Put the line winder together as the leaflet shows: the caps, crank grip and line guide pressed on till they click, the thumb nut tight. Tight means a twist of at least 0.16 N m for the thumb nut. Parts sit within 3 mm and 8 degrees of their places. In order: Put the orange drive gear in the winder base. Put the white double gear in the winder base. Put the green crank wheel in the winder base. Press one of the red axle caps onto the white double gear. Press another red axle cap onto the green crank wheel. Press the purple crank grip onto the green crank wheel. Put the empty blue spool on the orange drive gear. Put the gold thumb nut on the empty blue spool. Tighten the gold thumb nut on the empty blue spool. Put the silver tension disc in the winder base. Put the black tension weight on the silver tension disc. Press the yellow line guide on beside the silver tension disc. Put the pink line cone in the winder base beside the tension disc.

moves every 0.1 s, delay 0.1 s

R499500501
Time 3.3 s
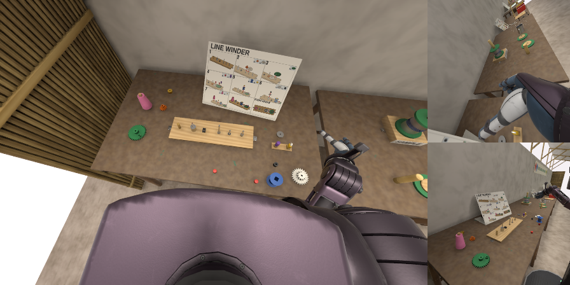C566 R602614307501533594593534487081t513490603i518589604m503590605r489590602l476588586e546623219 E505566

E490500
E465500
E432500
E403500
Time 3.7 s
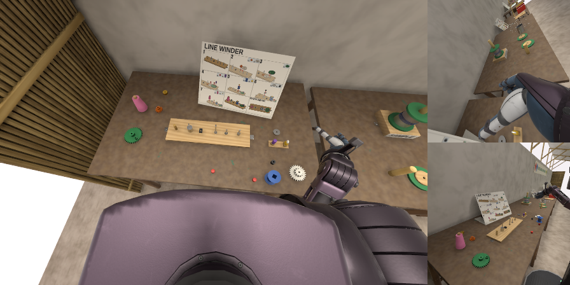C566 R594614318490533594594534498081t513490603i518589604m503590605r489590602l476588586e548623224 E498566

E390500
E397500
E423500
hold
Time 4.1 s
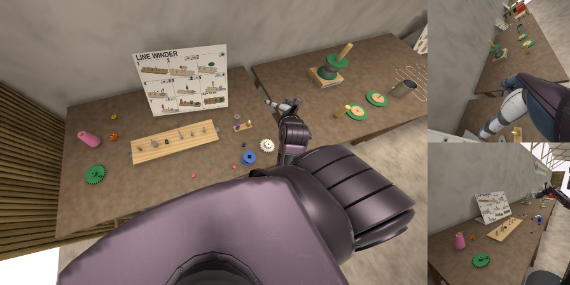C566 R556614347455533583588534534081t513490603i518589604m503590605r489590602l476588586e549623243 E476566

hold
hold
hold
hold
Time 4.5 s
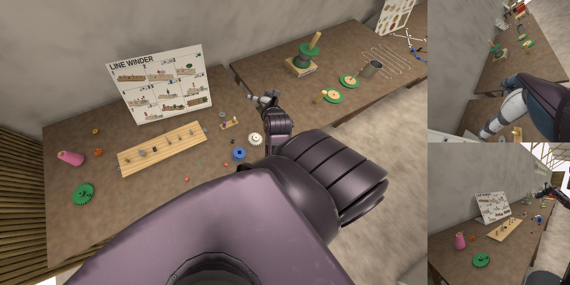C566 R544614352447533578584534543081t513490603i518589604m503590605r489590602l476588586e548623248 E470566

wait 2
B499502500
B498509500
B496518500
B493528500
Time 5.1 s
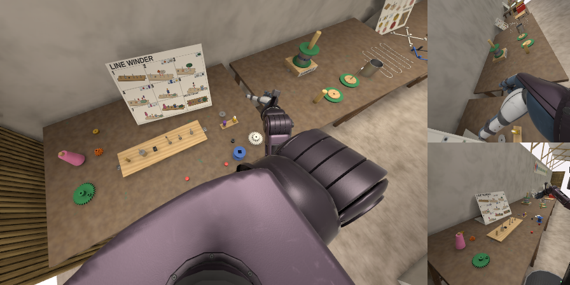C566 R543614352446533578583535543081t513490603i518589604m503590605r489590602l476588586e547623247 E470566

R496498497 B490537500
B488546499
B486553499
B485559499
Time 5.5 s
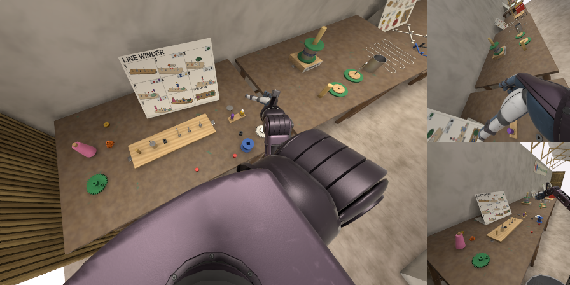C566 R543614352446533578584534543081t513490603i518589604m503590605r489590602l476588586e549623249 E470566

B484563500
B483566499
B483568499
B483569499
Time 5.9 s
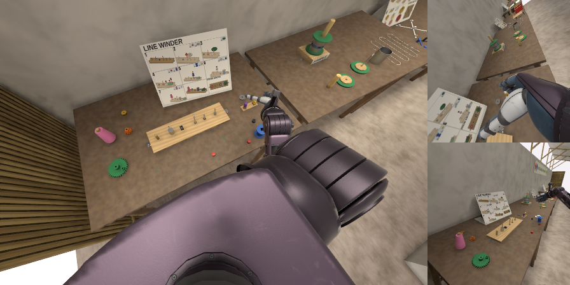C566 R544614352447533578584534543081t513490603i518589604m503590605r489590602l476588586e551623250 E470566

B483568500
B483566500
B484562500
B485557499
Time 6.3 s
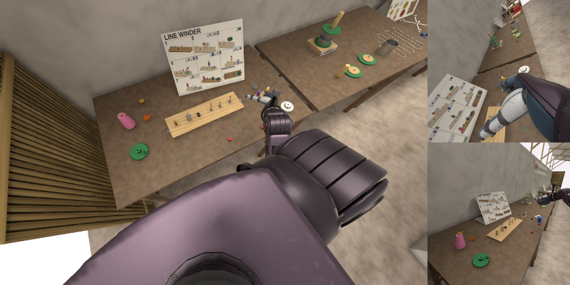C566 R544614352447533578584534543081t513490603i518589604m503590605r489590602l476588586e551623250 E470566

B487549499
B489542499
B492534500
B494524500
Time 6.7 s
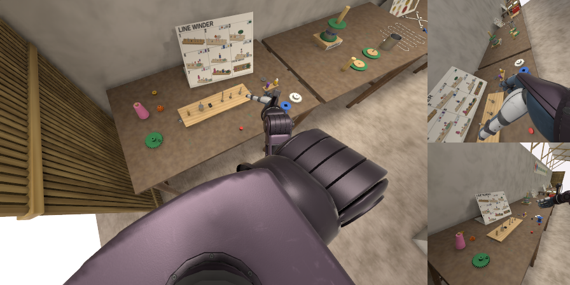C565 R544613353447533578584534543081t513490603i518589604m503590605r489590602l476588586e549623249 E470566

B496514500
hold
hold
hold
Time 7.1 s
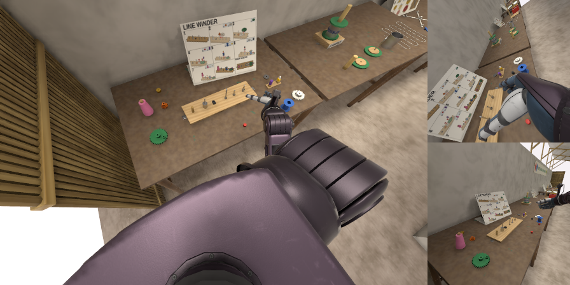C566 R544613352447533578584534543081t513490603i518589604m503590605r489590602l476588586e549623248 E470566

hold
hold
hold
R499499500
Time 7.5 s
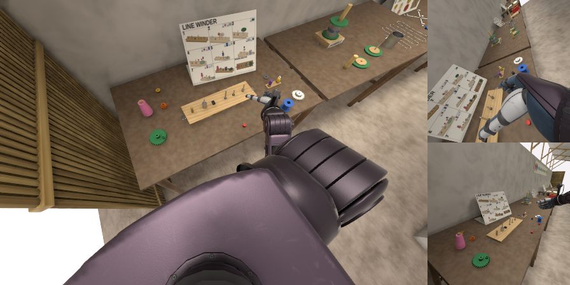C566 R544614352447533578584534543081t513490603i518589604m503590605r489590602l476588586e549623248 E470566

Re502506504
Re504513508
Re505518511
Re505518512
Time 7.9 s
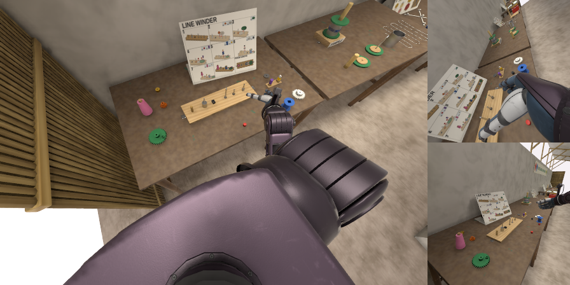C566 R544611352447533578584534543081t513490603i518589604m503590605r489590602l476588586e549622249 E470566

Re504515510
R499500500e503511508
hold
hold
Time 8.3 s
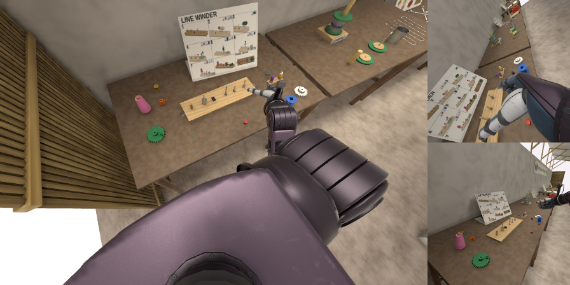C566 R544606352447533578584534543081t513490603i518589604m503590605r489590602l476588586e550623253 E470566

hold
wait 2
Rm500499500
Ri498500500m500487500r500493501l500499501
Ri497500500m500460488r500468497l501483506
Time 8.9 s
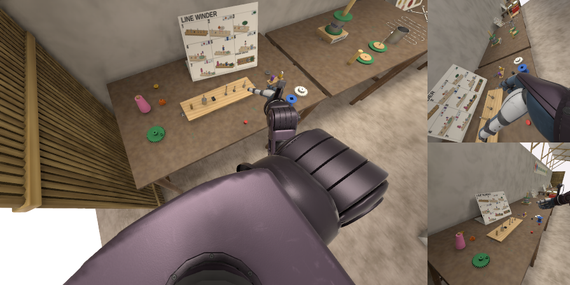C566 R544606352447533578584534543081t513490603i517589604m503587605r489589602l476588586e550623253 E470566

Ri496500500m501453471r501447476l505456499
Ri497500500m502464460r502454458l506447476
Rm502484469r501476461l504464460
Ri499500500r500496477l501488466
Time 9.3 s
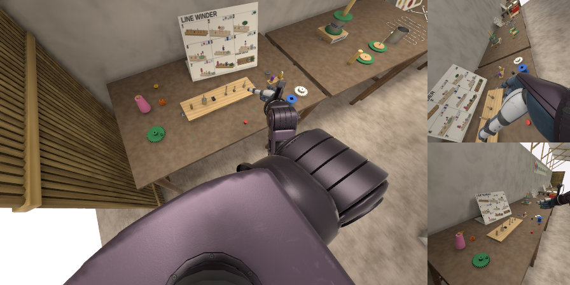C566 R544606352447533578584534543061t513490603i513589604m505538568r491534566l482532567e551623253 E470566

Rm500499495r500499494l500501485
Rr501500498l500500496
R498501501m500500499r501500498l501500498
R494504504499499500500r501500498
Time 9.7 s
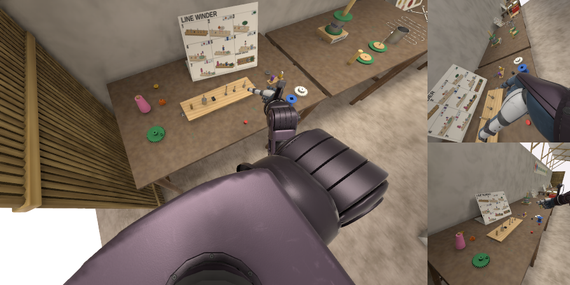C566 R544606352447533578584534543061t513489603i513589604m505537563r491533559l482533552e550623253 E470566

R486511511498498501500r500500497
R474519520497496502500
R460528529495493503500
R445533535494490502500e480504530
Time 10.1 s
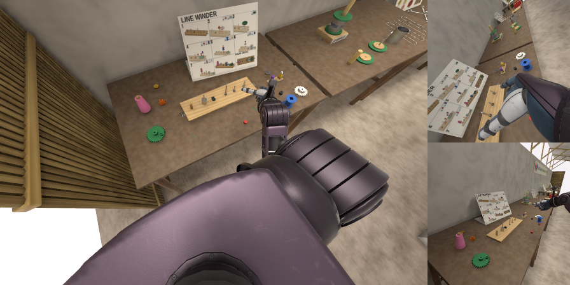C566 R537611358443534575581537545061t513489603i513589604m505537563r492534556l482533550e547624256 E470566

R431535537494487500500e477502535
R418535537494484498500e472500539
R405533534494481495500e467497543
R397529529496479491500e465493545
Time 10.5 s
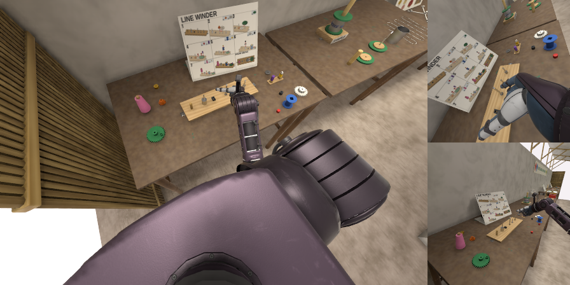C566 R511624371431540561573541555061t513489603i513589604m505537563r492534556l482533550e538625268 E470566

R395524523499478487500e465488545
R398519517501478484500e466484543
R406514511504478482500e467481541
R419510507506479481500e470480537
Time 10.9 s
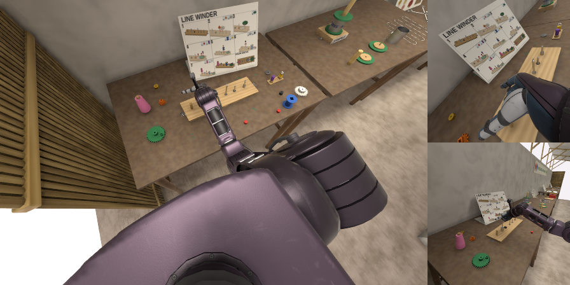C566 R467634379426555537559528576061t513489603i513589604m505537563r492534556l482533550e522619289 E470566

R434507504507481481500e475480532
R448504503507484482500e479480527
R461503503507487484500e483482522
R473501503507491488500e487486516
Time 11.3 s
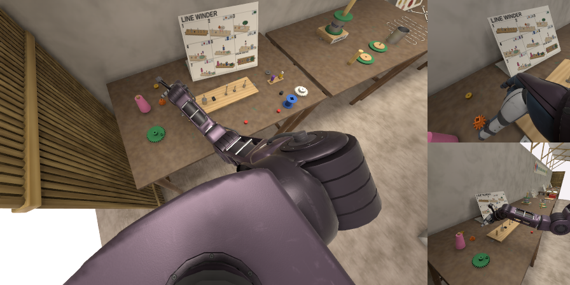C566 R448637381432568528547510588061t513489603i513589604m505537563r492534556l482533550e514614297 E470566

R484501502505494492500
R492500500503497495500
R497499499501498498500
hold
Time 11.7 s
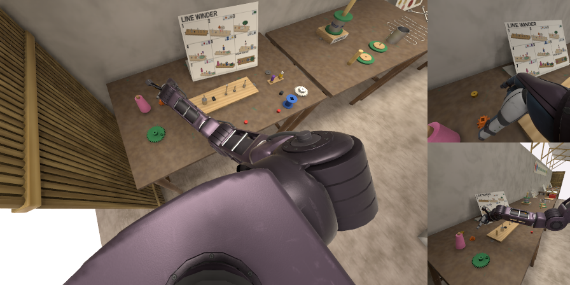C566 R442638382438573528540500591061t513489603i513589604m505537563r492534556l482533550e510609302 E470566

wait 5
R500499498
hold
hold
hold
R498497493500497500500t500511501i500489501e507500503
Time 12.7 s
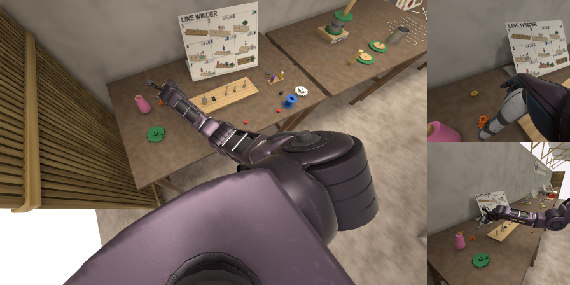C566 R442637382437573527540500592061t513489603i513589604m505537563r492534556l482533550e511610302 E470566

R496495487500493500500t500512501e514501505
R494495482500489500500t500514501i500488501e518503504
R493497479500485500500t500512500i500487500e518504503
R492500478500482500500t500512500i500487500
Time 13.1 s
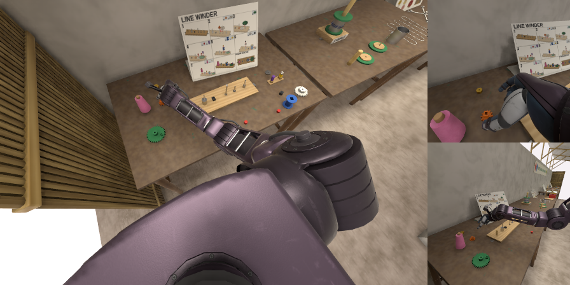C566 R440636376435573519528500596038t513504605i513574605m505537563r492534556l482533550e516611303 E470566

R492503478500479500500t500512500i500489500
R492509479500479500500t500505500i500497500
R492513481500479500500t501516497i501485497m500500498r500500498l500500498
R492515483500480500500t500501500i500497500m500500499r500501500l499500500
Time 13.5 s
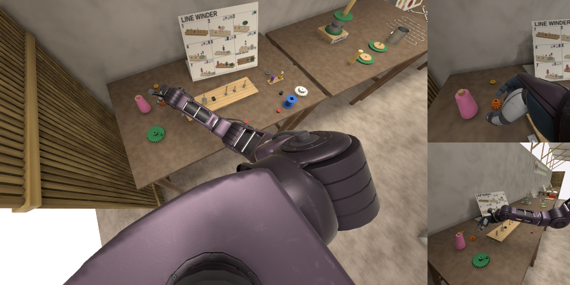C566 R437639367432573501501500600020t513516604i513562605m505537562r492534555l482533550e523611305 E470566

R493515486500482500500t500502500i500497500m500500501l500500501
R494514488500486500500t499496501i499505501m500500501r500500501l500500501
R495513491500490500500
R497508494
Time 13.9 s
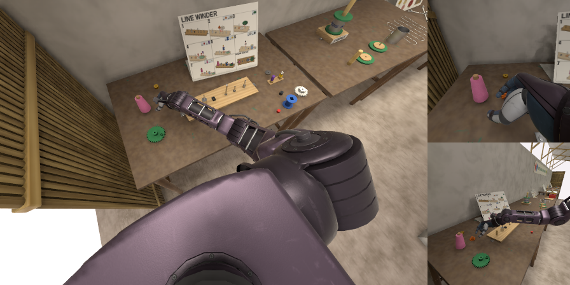C566 R435644363433573489483500599018t513518604i513560605m505537562r492534556l482533550e525609308 E470566

R499503497500498500500
hold
hold
hold
B503497500
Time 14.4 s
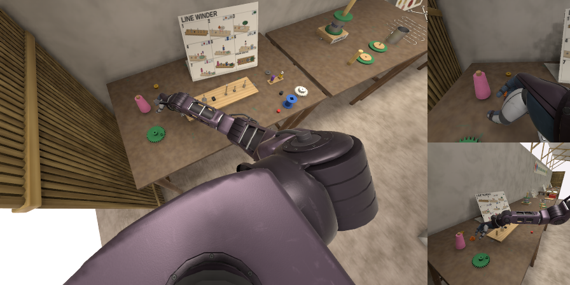C566 R435646362433573487480500598019t512517604i513561605m505537562r492534556l482533550e525609308 E470566

B511488500
B522477500
B531467500
R501503505 B536463500
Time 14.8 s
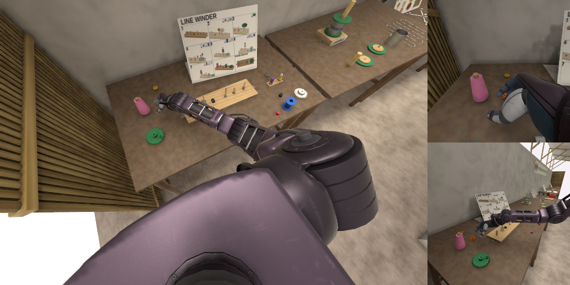C565 R435645363433574487480499598019t512517604i513561605m505537562r492534556l482533550e526609311 E470566

B535464500
B527472500
B516482500
hold
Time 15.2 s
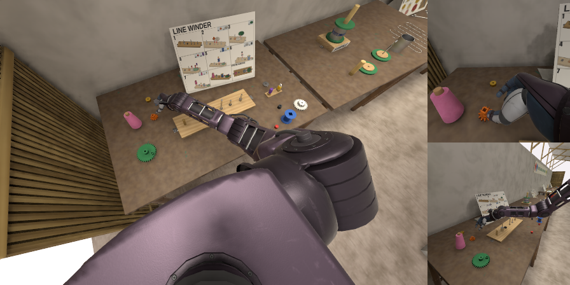C566 R434646361433573486480500598019t512517604i513561605m505537562r492534556l482533550e525609307 E470566

hold
hold
hold
hold
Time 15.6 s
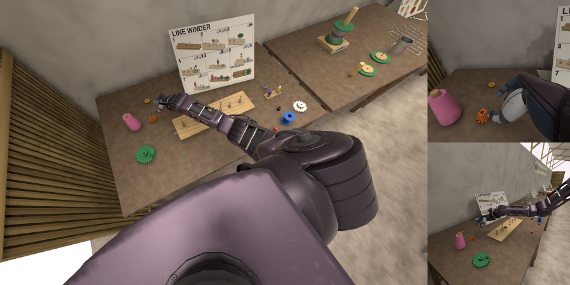C566 R434646362433573487480500598019t512517604i513561605m505537562r492534556l482533550e525609309 E470566

hold
hold
hold
R493504497
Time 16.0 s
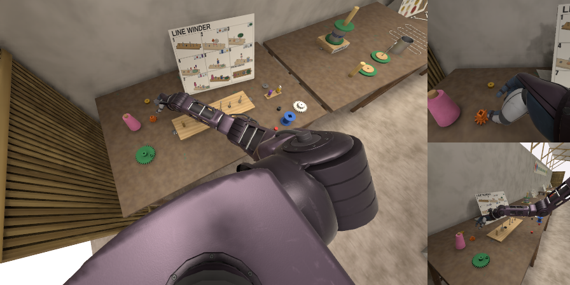C566 R435646362433573487480500598019t512517604i513561605m505537562r492534556l482533550e525609308 E470566

R488510496
R483515495
R481516495
R482517495
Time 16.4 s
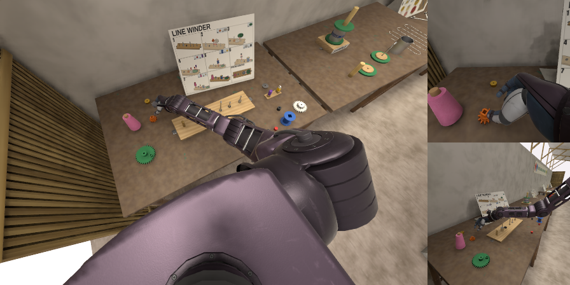C566 R431649361433573486480500598019t512517604i513561605m505537562r492534556l482533550e521609307 E470566

R485517496
R490517497
R494516498
R496514498
